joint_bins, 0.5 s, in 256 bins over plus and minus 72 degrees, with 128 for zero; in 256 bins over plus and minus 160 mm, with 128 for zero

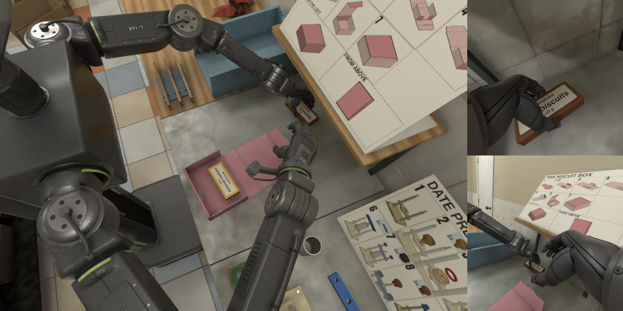R joints 84 75 -82 119 109 -27 12, 493 -164 1125, 5 63 -78, 84 39 37, 44, tips 13 11 105, 18 68 106, 4 67 105, -10 68 102, -23 70 92. L joints 82 8 -118 51 64 -27 84, 701 16 873, 7 -33 -94, -99 -11 -4, 49, tips 14 -9 105, 17 -71 105, 3 -70 105, -11 -69 102, -23 -69 92. Torso joints 758. Base. Camera 295 -374 1641, 13 38 -92, 93 -37 -2

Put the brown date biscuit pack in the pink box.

127 128 128 128 128 129 127 139 128 128 128 128 128 128 128 128 128 128 128 128 128 128 128 137 147 132 186 90 100 171 107 127 128 128 128 128 128 128 127 129 128 129 128 128 128 128 130 128 128 128
